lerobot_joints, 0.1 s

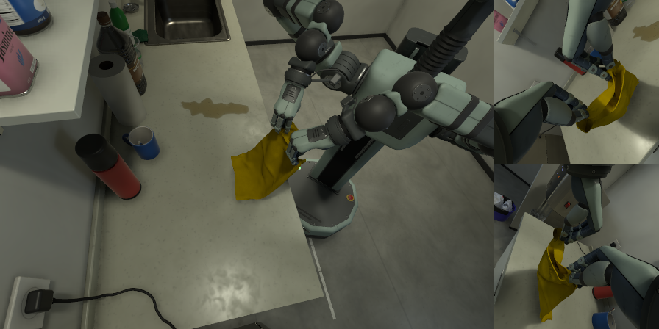R joints 166 59 60 126 74 -15 -30, 418 -244 252, 10 2 -99, 98 14 11, 0, tips 12 34 106, 23 41 105, 2 45 107, -10 38 102. L joints 129 -4 90 71 59 -15 -53, 473 -182 252, 7 -7 -99, -59 80 -10, 0, tips 14 -32 105, 19 -43 106, 3 -38 105, -11 -38 102. Torso joints 696. Camera 822 -136 755, -44 -22 -87, -55 83 7
{"right_j1.pos": 165.9, "right_j2.pos": 58.5, "right_j3.pos": 60.5, "right_j4.pos": 126.3, "right_j5.pos": 74.4, "right_j6.pos": -15.3, "right_j7.pos": -30.1, "right_grip.pos": 0, "right_thumb_x.pos": 11.6, "right_thumb_y.pos": 33.7, "right_thumb_z.pos": 105.9, "right_index_x.pos": 23.0, "right_index_y.pos": 41.3, "right_index_z.pos": 105.3, "right_middle_x.pos": 2.4, "right_middle_y.pos": 44.7, "right_middle_z.pos": 106.5, "right_ring_x.pos": -10.4, "right_ring_y.pos": 37.9, "right_ring_z.pos": 101.8, "left_j1.pos": 128.7, "left_j2.pos": -4.4, "left_j3.pos": 89.5, "left_j4.pos": 71.3, "left_j5.pos": 58.8, "left_j6.pos": -15.4, "left_j7.pos": -52.6, "left_grip.pos": 0, "left_thumb_x.pos": 14.3, "left_thumb_y.pos": -32.5, "left_thumb_z.pos": 105.0, "left_index_x.pos": 18.5, "left_index_y.pos": -42.6, "left_index_z.pos": 105.7, "left_middle_x.pos": 2.9, "left_middle_y.pos": -37.9, "left_middle_z.pos": 105.0, "left_ring_x.pos": -10.7, "left_ring_y.pos": -38.4, "left_ring_z.pos": 102.4, "t1.pos": 695.8}

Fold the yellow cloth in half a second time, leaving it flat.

{"right_j1.pos": 169.8, "right_j2.pos": 60.3, "right_j3.pos": 61.9, "right_j4.pos": 123.5, "right_j5.pos": 75.7, "right_j6.pos": -20.5, "right_j7.pos": -36.9, "right_grip.pos": 0, "right_thumb_x.pos": 14.8, "right_thumb_y.pos": 55.9, "right_thumb_z.pos": 96.9, "right_index_x.pos": 16.9, "right_index_y.pos": 30.8, "right_index_z.pos": 100.6, "right_middle_x.pos": 3.6, "right_middle_y.pos": 36.6, "right_middle_z.pos": 102.5, "right_ring_x.pos": -10.4, "right_ring_y.pos": 37.8, "right_ring_z.pos": 101.8, "left_j1.pos": 132.9, "left_j2.pos": -4.4, "left_j3.pos": 91.9, "left_j4.pos": 72.6, "left_j5.pos": 62.0, "left_j6.pos": -15.4, "left_j7.pos": -47.0, "left_grip.pos": 0, "left_thumb_x.pos": 14.7, "left_thumb_y.pos": -51.7, "left_thumb_z.pos": 97.0, "left_index_x.pos": 16.1, "left_index_y.pos": -31.8, "left_index_z.pos": 100.7, "left_middle_x.pos": 3.9, "left_middle_y.pos": -33.1, "left_middle_z.pos": 102.3, "left_ring_x.pos": -10.7, "left_ring_y.pos": -38.4, "left_ring_z.pos": 102.4, "t1.pos": 696.3}
